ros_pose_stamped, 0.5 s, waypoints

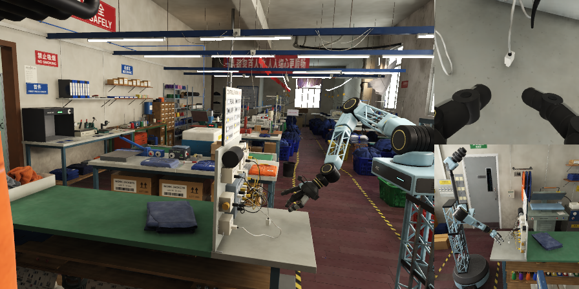R 540 -207 125, 73 6 -68, 8 -100 0, 35, tips 0 -30 176, 30 124 157, 0 28 178, -30 125 157. Base. Camera 876 1412 702, 4 -99 -15, -100 -5 3
pose: {position: {x: 0.5401, y: -0.2074, z: 0.1245}, orientation: {x: -0.917, y: -0.038, z: -0.398, w: 0.018}}
gripper: {position: 0.0354}
thumb: {thumb_x: 0.0000, thumb_y: -0.0304, thumb_z: 0.1758}
index: {index_x: 0.0303, index_y: 0.1244, index_z: 0.1569}
middle: {middle_x: 0.0000, middle_y: 0.0283, middle_z: 0.1780}
ring: {ring_x: -0.0303, ring_y: 0.1251, ring_z: 0.1565}
base: {forward: 0.0000, left: 0.0000, turn_left: 0.000}

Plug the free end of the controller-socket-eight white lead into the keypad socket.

pose: {position: {x: 0.5465, y: -0.2144, z: 0.0932}, orientation: {x: -0.893, y: -0.045, z: -0.448, w: 0.021}}
gripper: {position: 0.0353}
thumb: {thumb_x: 0.0000, thumb_y: -0.0303, thumb_z: 0.1758}
index: {index_x: 0.0303, index_y: 0.1239, index_z: 0.1575}
middle: {middle_x: 0.0000, middle_y: 0.0281, middle_z: 0.1779}
ring: {ring_x: -0.0303, ring_y: 0.1250, ring_z: 0.1566}
